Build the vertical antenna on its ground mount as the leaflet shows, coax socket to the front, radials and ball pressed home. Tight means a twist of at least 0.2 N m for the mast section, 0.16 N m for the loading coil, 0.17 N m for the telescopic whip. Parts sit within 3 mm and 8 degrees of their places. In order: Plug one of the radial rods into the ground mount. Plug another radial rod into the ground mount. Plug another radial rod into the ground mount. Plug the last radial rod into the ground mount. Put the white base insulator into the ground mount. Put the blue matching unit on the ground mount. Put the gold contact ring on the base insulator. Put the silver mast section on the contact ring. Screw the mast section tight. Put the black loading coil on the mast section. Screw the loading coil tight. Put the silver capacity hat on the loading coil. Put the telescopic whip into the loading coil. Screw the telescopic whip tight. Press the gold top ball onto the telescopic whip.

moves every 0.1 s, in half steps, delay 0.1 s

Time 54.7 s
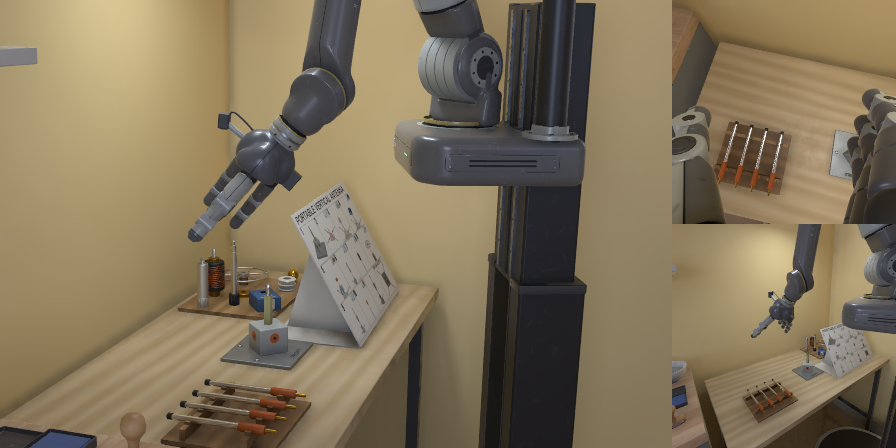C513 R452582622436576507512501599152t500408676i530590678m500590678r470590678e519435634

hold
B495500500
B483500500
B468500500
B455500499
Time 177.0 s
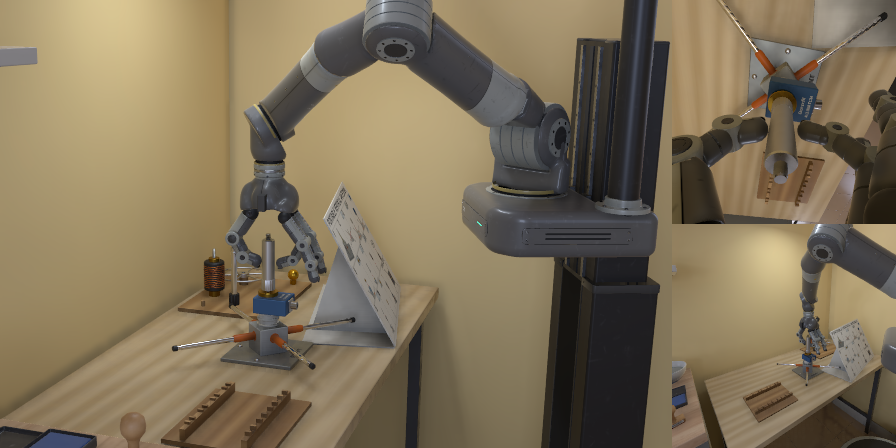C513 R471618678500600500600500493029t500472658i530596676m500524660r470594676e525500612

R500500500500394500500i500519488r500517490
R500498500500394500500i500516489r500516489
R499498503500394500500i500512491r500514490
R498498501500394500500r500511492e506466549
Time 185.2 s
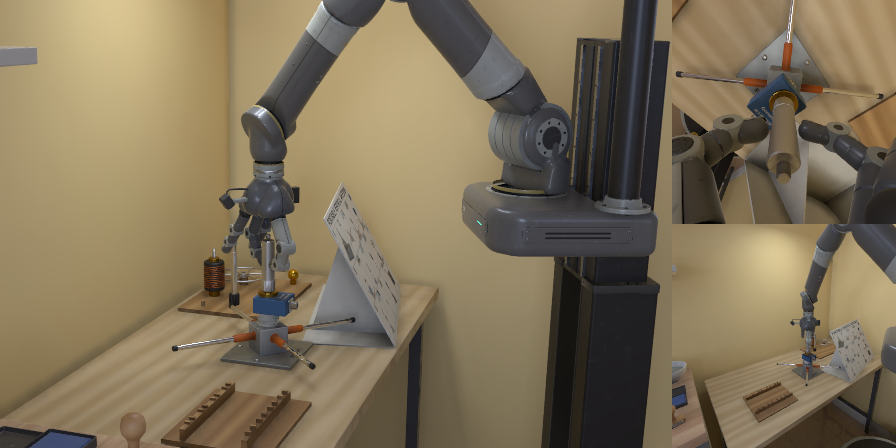C513 R471619678500600500439500579029t500473658i530625657m500525660r470623659e529478643

R500500500500394500500
R502500499500396500500
R502500499500396500500
R500500500499394498500
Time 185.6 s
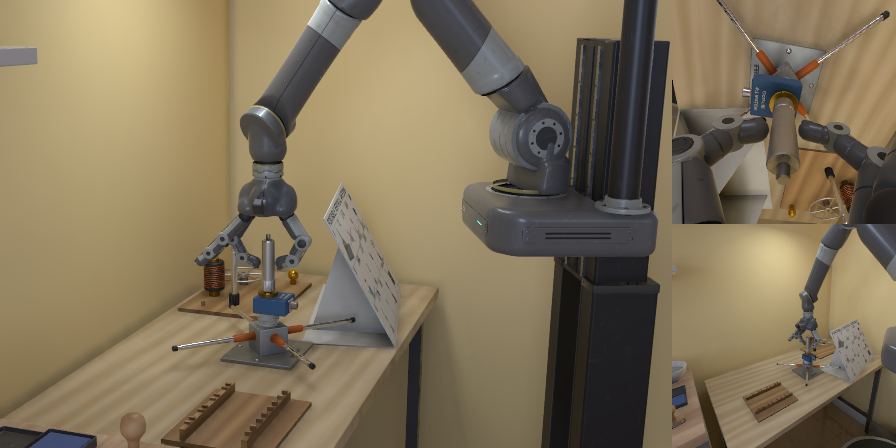C513 R471619678500600500400500509029t500473658i530625657m500525660r470623659e530475653

R500500500499394498500
R499500498500394500500e506494533
R502498499500394500500t500504500m500496500r500502498
R502500499500394500500t500508500m500493500
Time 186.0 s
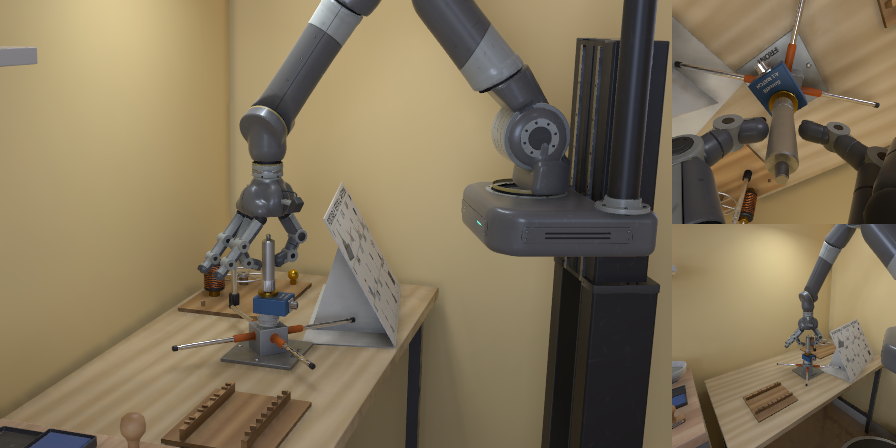C513 R471619678500600500427500432029t500473658i530625657m500525660r470623659e531473662

R501500502500410500500t500502499i500499501m500497498r500501499
R500500500500488500500t500502498i500496504m500495497r500498501
R499500498500568500500t500503497i500492507m500493495r500494505
R497500499500602500500i500491507r500492506e493504461
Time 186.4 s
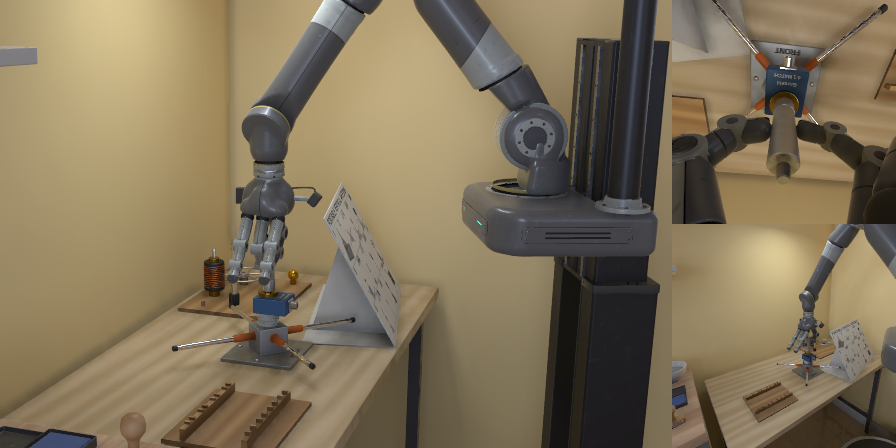C513 R471619678500600500470500405022t500476658i530624658m500521659r470621661e532473667

R498500501500608500500t500506498i500492507m500493498r500494505
R500500500500608500500i500492506r500495503
R500500500500608500500i500492505m500493498r500498501
R501500502500606500500t500506498i500492505m500492497r500498501
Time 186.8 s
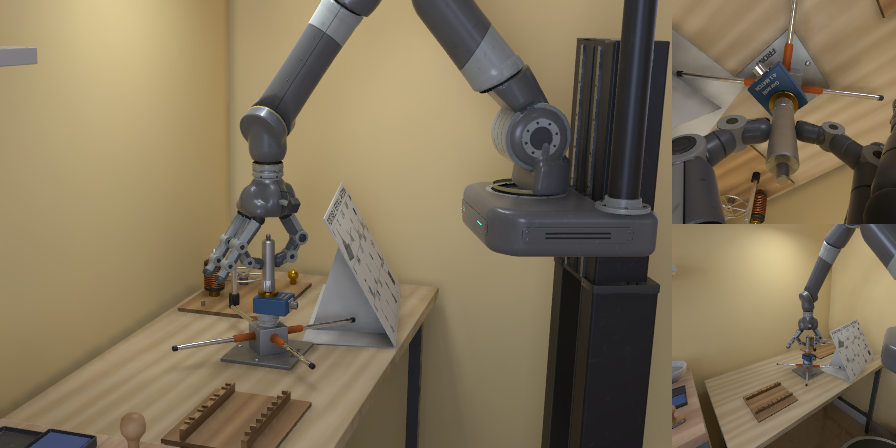C513 R471619678500600500410500456020t500477657i530614666m500520659r470610669e531474659

R501500502500606500500i500493504r500494503e495510455
R501500502500606500500i500492504r500493504
R501500502500606500500
R501500502500606500500i500493503r500494503
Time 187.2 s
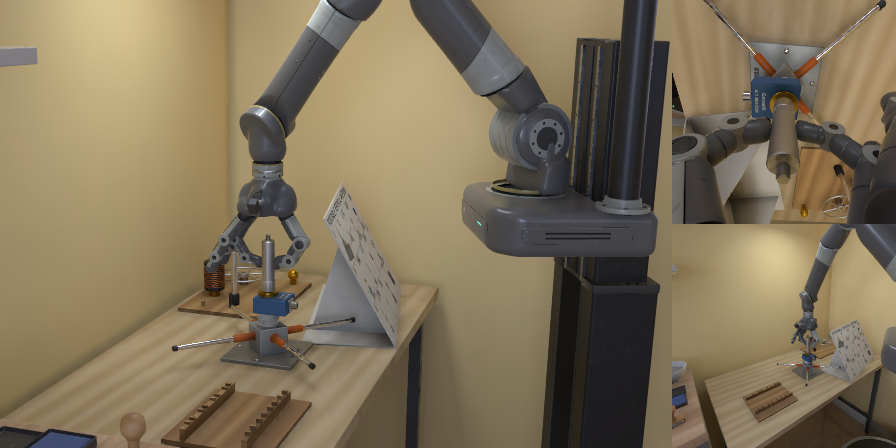C513 R471619678500600500412501547020t500477657i530603672m500520659r470604672e529477647

R501500502500606500500i500493503
R503500501501606502500
R503500501502606499500r500496502
R503500501500606500500e493530443
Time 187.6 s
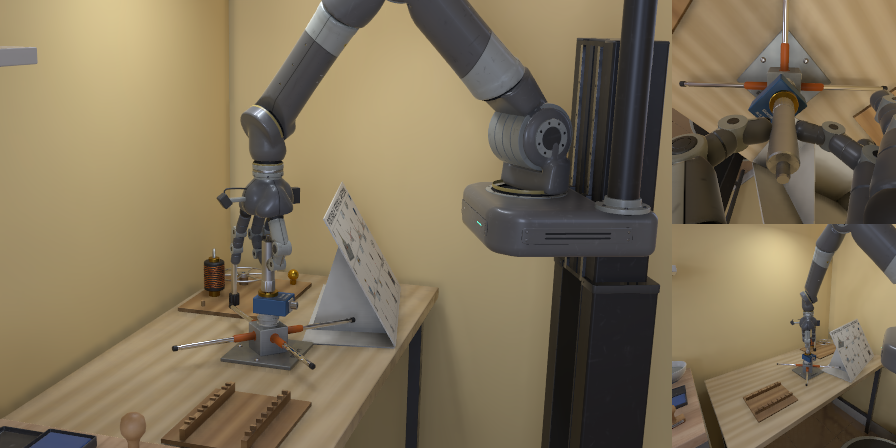C513 R471619678500600500465500594020t500477657i530596675m500520659r470599674e528479640

R503500501500606500500
R504500500500606500500
R504500500500606500500r500498501
R504500500500608500500
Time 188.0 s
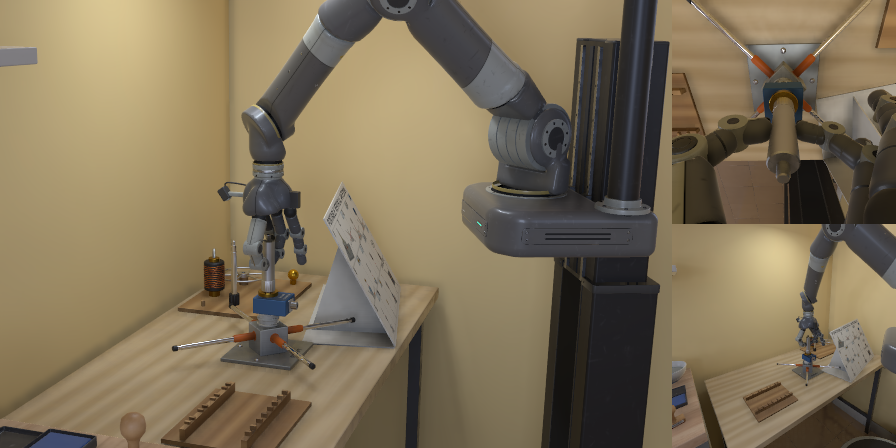C513 R471619679500600500546500589020t500477658i530595676m500520659r470596676e527486628

R504502498500608500500
R504502498502606499500
R504500498502606499500
R504500498500606500500
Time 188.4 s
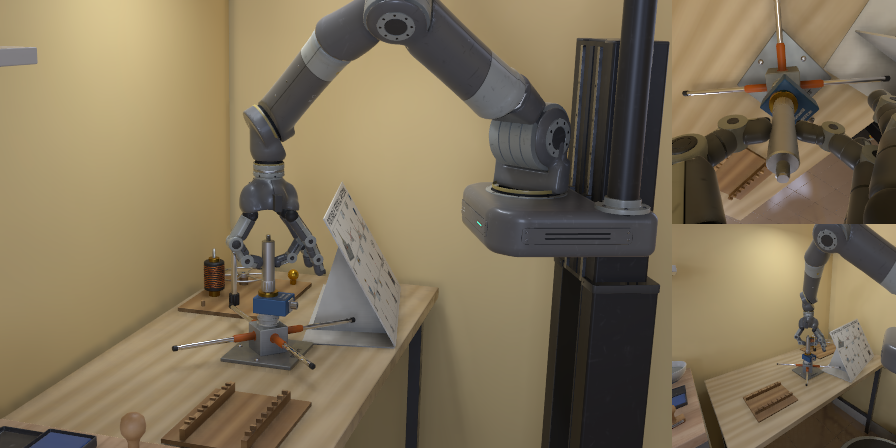C513 R471619679500600500597500525019t500477658i530595676m500520659r470595677e525496616

R504502498500606500500
R503502496500606500500
R501500497500606500500
R501502497500606500500
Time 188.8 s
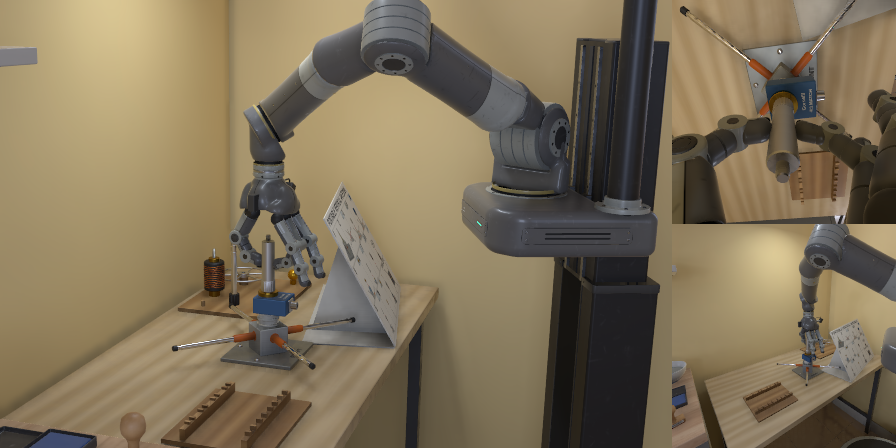C513 R471619678500600500584500446020t500477658i530595676m500520659r470595677e524508606

R501502497500598500500
R501500497500560500500
R501500497500520500500
hold
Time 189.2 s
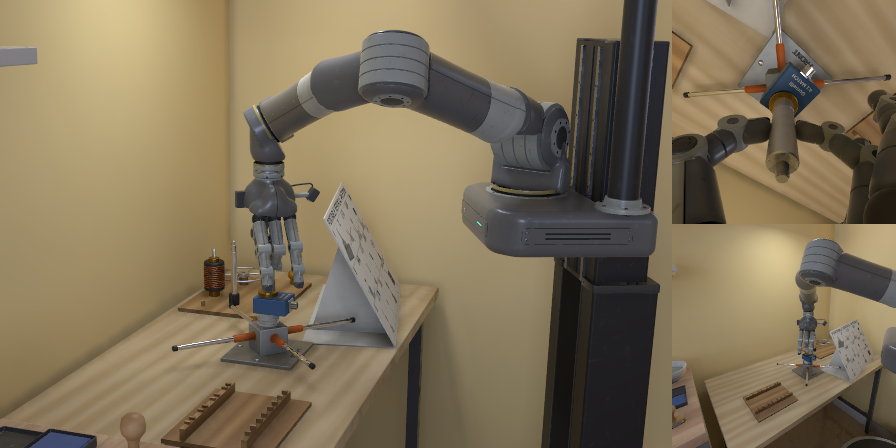C513 R471619678500600500530500405020t500477658i530595676m500519659r470595677e523520600

hold
R500500500500500500500
hold
hold
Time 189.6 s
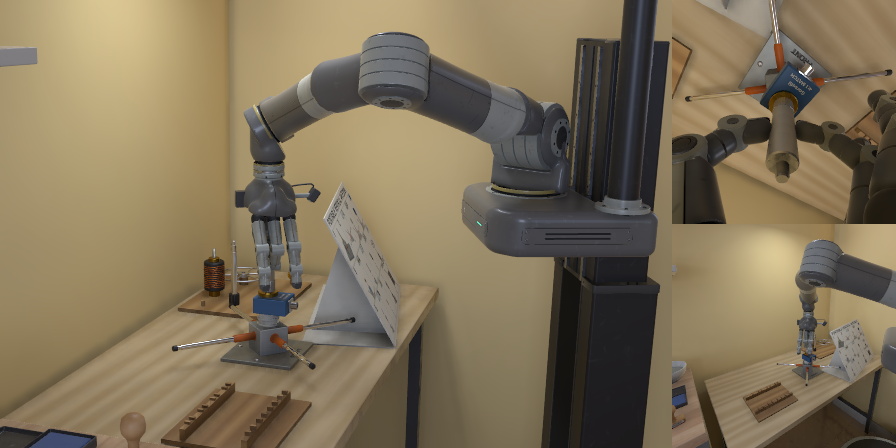C513 R471619678500600500529500404020t500477658i530595676m500520659r470595677e523520600

hold
R500500500500500500500
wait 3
Rm500493497
Rt500503499m500496499
R501500497500492500500t500499500m500500501
R502500499500452500500t500498500m500501500
R502500499502410499500t500497500m500503500
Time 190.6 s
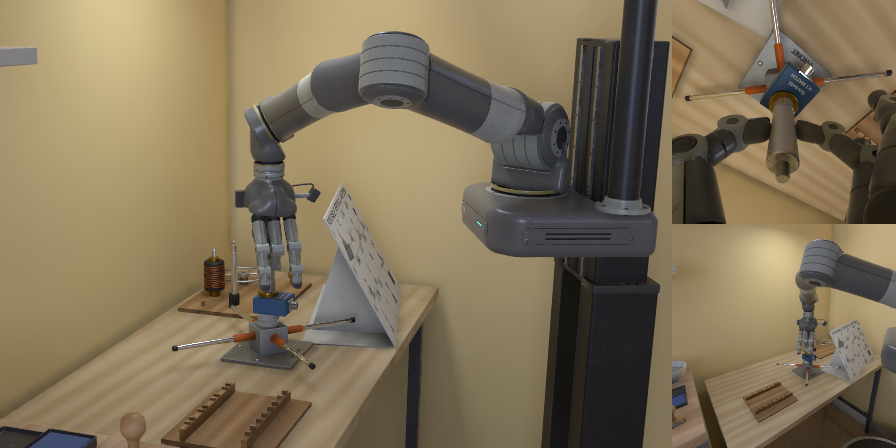C513 R471619678499600500532500405020t500476658i530595676m500520660r470595677e523519600

R502500499502392499500t500497499m500503499
R500500500499392498500t500498500
R501500502499394498500m500502500
R501500502500394500500i500504498r500504498
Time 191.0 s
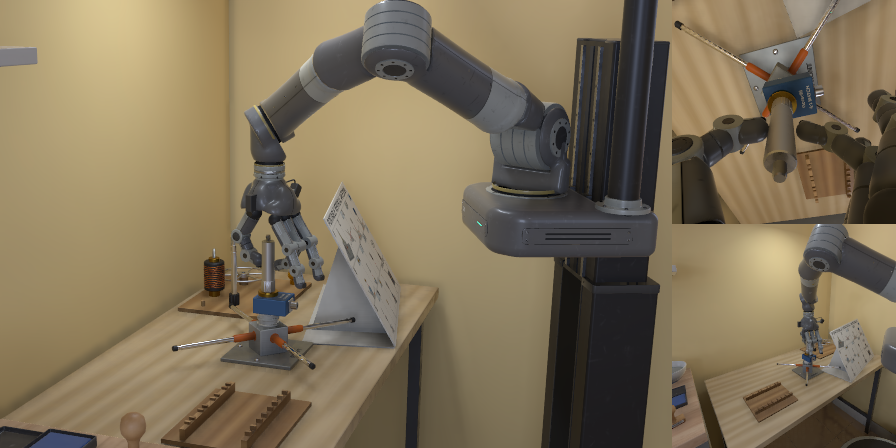C513 R471619678500600500593500462027t500473658i530595676m500523659r470595677e524504610

R501498502500394500500i500515492r500516491
R500498500500394500500i500517491m500501501r500518489
R498500501500394500500t500501500i500520487r500518489
R501500502500394500500i500516488m500501500r500515489
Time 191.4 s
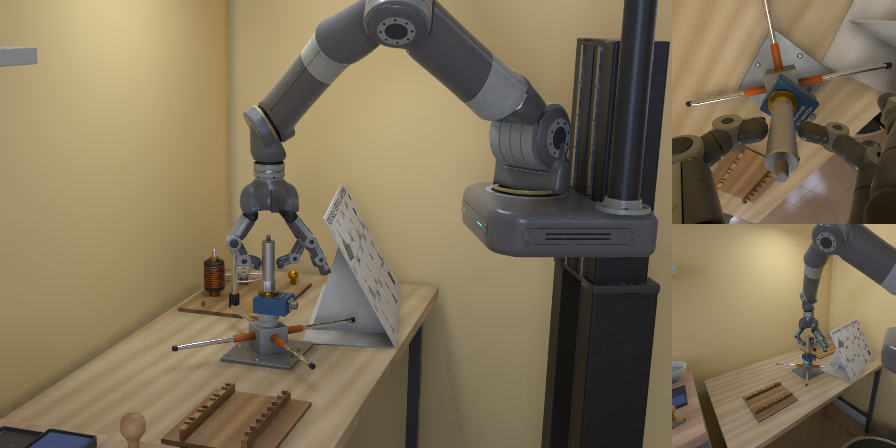C513 R471619678500600500594500534028t500472658i530606670m500524660r470607670e526495617

R501498502500394500500i500512491m500501500r500512491
R500498500500394500500
R498500501500394500500i500504497r500504496
R498500501499394498500
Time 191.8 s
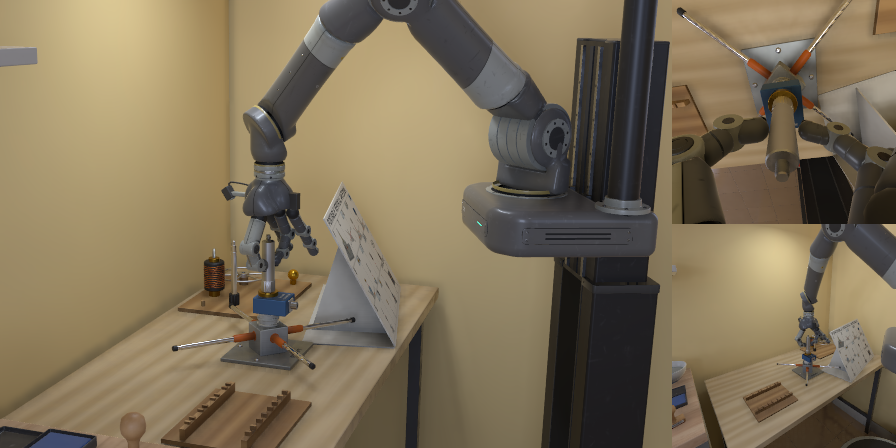C513 R471619679500600500538500593029t500473658i530623658m500525660r470623658e527485629

R498498501499394498500r500501499e505476547
R500498500498394501500
R499500498498396501500
R500500500500394500500
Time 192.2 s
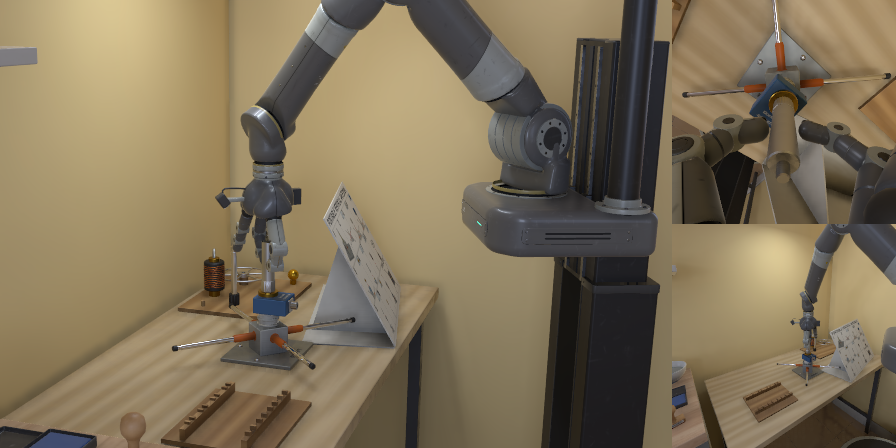C513 R471619679500600500457500590029t500473658i530624657m500525660r470625657e528479641

R500500500500394500500
R500500500500394500500
R500500500499394498500e505492536
R500498500499396498500
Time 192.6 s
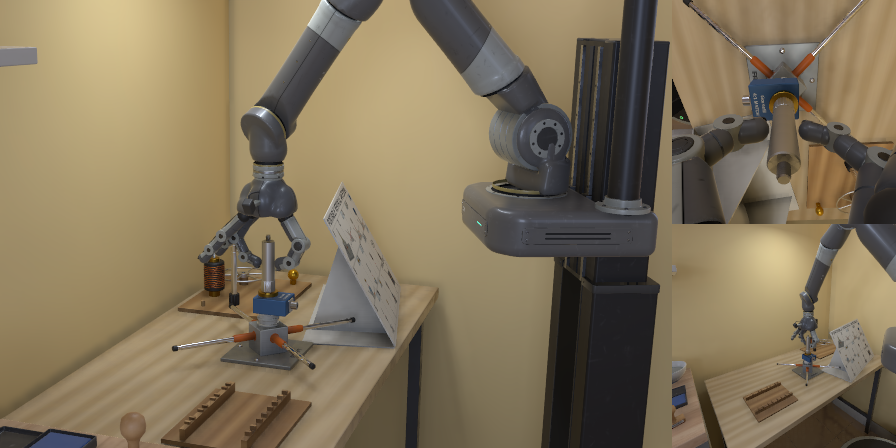C513 R471619678500600500404500529029t500473658i530624657m500525660r470625657e530475652

R501500497500396500500
R502500499500394500500
R500500500500394500500
R500500500500394500500t500504500m500496500
